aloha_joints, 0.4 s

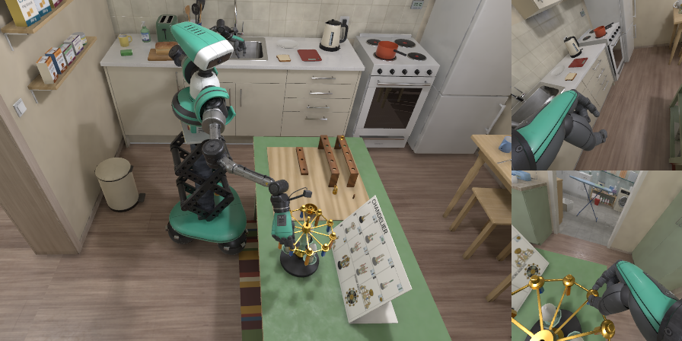R joints 112 109 -94 57 51 -66 75, 165 -913 240, 30 -15 -94, -46 -89 -1, 2, tips 15 36 124, 16 60 126, 7 45 63, -10 43 56, -22 42 51. L joints 122 113 -78 134 88 -90 54, 327 405 380, 13 -23 -97, -87 -50 0, 16, tips 15 -25 124, 15 -69 126, 6 -43 74, -10 -40 66, -22 -39 59. Torso joints 289. Base. Camera -218 -1558 1278, 24 69 -68, 95 -29 4
[2.123, 1.978, -1.359, 2.344, 1.530, -1.572, 0.946, 0.17, 0.015, -0.025, 0.124, 0.015, -0.069, 0.126, 0.006, -0.043, 0.074, -0.010, -0.040, 0.066, -0.022, -0.039, 0.059, 1.951, 1.908, -1.648, 0.990, 0.898, -1.149, 1.314, 0.02, 0.015, 0.036, 0.124, 0.016, 0.060, 0.126, 0.007, 0.045, 0.063, -0.010, 0.043, 0.056, -0.022, 0.042, 0.051, 0.289, 0.000, 0.000, 0.000]

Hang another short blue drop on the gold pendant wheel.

[2.123, 1.978, -1.359, 2.344, 1.530, -1.572, 0.946, 0.17, 0.015, -0.025, 0.124, 0.015, -0.069, 0.125, 0.006, -0.043, 0.075, -0.010, -0.040, 0.066, -0.021, -0.040, 0.059, 1.951, 1.908, -1.649, 0.989, 0.899, -1.148, 1.314, 0.07, 0.015, 0.031, 0.125, 0.015, 0.063, 0.126, 0.007, 0.045, 0.063, -0.011, 0.044, 0.055, -0.021, 0.041, 0.051, 0.289, 0.000, 0.000, 0.000]
